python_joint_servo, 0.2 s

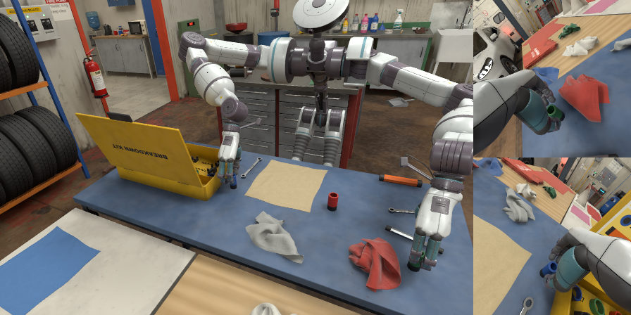R joints -36 138 53 109 61 -49 78, 788 -155 59, -1 0 -100, 100 6 -1, 40, tips 22 29 153, 30 88 154, 6 91 154. L joints 109 54 -76 72 72 -56 17, 931 458 65, 0 0 -100, -100 6 0, 41, tips 22 -28 153, 30 -89 154, 6 -91 154. Torso joints 386. Base. Camera 1564 293 668, -76 -41 -51, -44 89 -7
right.servo_j([-0.633, 2.409, 0.924, 1.894, 1.058, -0.863, 1.355])
right.gripper.move(0.040)
right.move_thumb(0.022, 0.029, 0.153)
right.move_index(0.030, 0.088, 0.154)
right.move_middle(0.006, 0.091, 0.154)
left.servo_j([1.897, 0.949, -1.329, 1.260, 1.262, -0.971, 0.290])
left.gripper.move(0.041)
left.move_thumb(0.022, -0.028, 0.153)
left.move_index(0.030, -0.089, 0.154)
left.move_middle(0.006, -0.091, 0.154)
torso.move(0.386)
base.move(0.000, 0.000, 0.000)

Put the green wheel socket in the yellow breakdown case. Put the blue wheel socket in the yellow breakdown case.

right.servo_j([-0.655, 2.402, 0.945, 1.894, 1.045, -0.874, 1.352])
right.gripper.move(0.045)
right.move_thumb(0.022, 0.026, 0.153)
right.move_index(0.030, 0.091, 0.155)
right.move_middle(0.006, 0.090, 0.154)
left.servo_j([1.890, 0.948, -1.330, 1.258, 1.261, -0.963, 0.290])
left.gripper.move(0.045)
left.move_thumb(0.022, -0.025, 0.154)
left.move_index(0.030, -0.091, 0.155)
left.move_middle(0.006, -0.090, 0.154)
torso.move(0.387)
